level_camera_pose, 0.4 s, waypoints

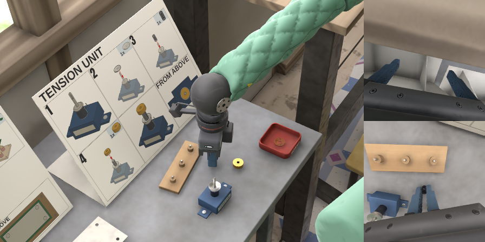R 15 1073 890, 0 100 0, 16 0 99, 11. L -505 900 804, 0 100 0, 58 0 81, 110. Camera 1096, -4 73 69, 100 5 0
R504768473500600500516500599011 L374725451500600500558500581110

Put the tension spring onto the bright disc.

R504744469500600500516500599007
